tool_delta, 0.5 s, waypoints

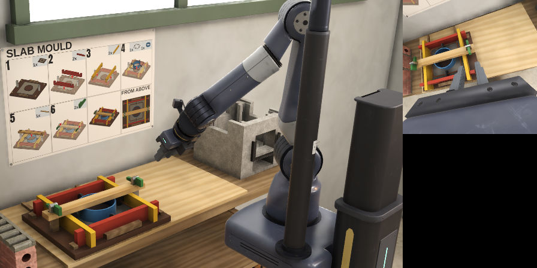R -79 652 1547, -45 75 48, 72 -2 69, 26. Base. Camera 879, 2 35 94, 100 -4 0

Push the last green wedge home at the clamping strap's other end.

done
